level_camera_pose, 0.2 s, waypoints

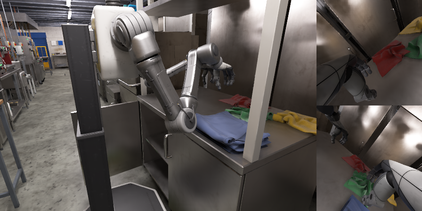R 342 213 937, 20 97 14, 79 -24 57, 48, tips 13 19 134, 25 83 136, 6 83 136, -11 84 131. L 372 272 1304, 9 100 3, -95 9 -28, 48, tips 13 -19 134, 25 -83 135, 6 -83 135, -11 -84 131. Base. Camera 1280, -1 32 95, 100 2 0
R585553484520597514579476557048t500500500i500500500m500500500r500500500 L593568576509600503405509472048t500500500i500500500m500500500r500500500 B500500500

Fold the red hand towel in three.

R581560486515598511579482558048 L601575575506600502405507470048m500501500
